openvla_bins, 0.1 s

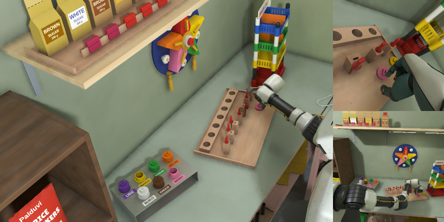R 462 -31 1805, 11 76 64, -6 -64 77, 11, tips 15 28 124, 16 66 125, 6 43 74, -10 40 66, -21 39 60. Base. Camera 1250, -10 -76 -65

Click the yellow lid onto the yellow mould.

128 128 129 128 128 128 28 128 128 128 128 128 128 128 128 128 128 128 128 128 128 128 140 111 127
